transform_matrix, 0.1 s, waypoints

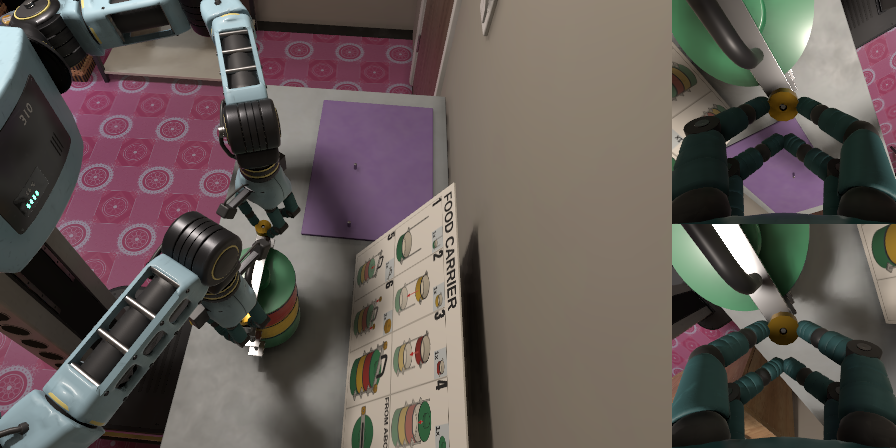R 441 -173 199, 0 0 -100, 85 -52 0, 20, tips 19 -18 131, 19 18 130, -19 5 127, -19 -6 127. L 462 19 199, 0 0 -100, -85 52 0, 20, tips 18 17 130, 19 -19 130, -19 -6 126, -19 6 127. Base. Camera 617 -453 916, -5 55 -83, 100 9 0
right matrix: 0.522 0.853 0.002 0.441 0.853 -0.522 0.002 -0.173 0.003 0.000 -1.000 0.199; gripper: 0.020; thumb: 0.019 -0.018 0.131; index: 0.019 0.018 0.130; middle: -0.019 0.005 0.127; ring: -0.019 -0.006 0.127
left matrix: -0.519 -0.855 0.000 0.462 -0.855 0.519 -0.001 0.019 0.001 0.000 -1.000 0.199; gripper: 0.020; thumb: 0.018 0.017 0.130; index: 0.019 -0.019 0.130; middle: -0.019 -0.006 0.126; ring: -0.019 0.006 0.127
base: 0.000 0.000 0.000

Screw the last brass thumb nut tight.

right matrix: 0.715 0.699 0.001 0.438 0.699 -0.715 0.003 -0.170 0.003 -0.001 -1.000 0.198; gripper: 0.006; thumb: 0.019 -0.011 0.128; index: 0.019 0.007 0.127; middle: -0.019 0.007 0.127; ring: -0.019 -0.008 0.128
left matrix: -0.707 -0.707 -0.001 0.466 -0.707 0.707 0.000 0.016 0.000 0.001 -1.000 0.198; gripper: 0.006; thumb: 0.018 0.009 0.128; index: 0.019 -0.005 0.126; ring: -0.019 0.005 0.126
base: 0.000 -0.001 0.000
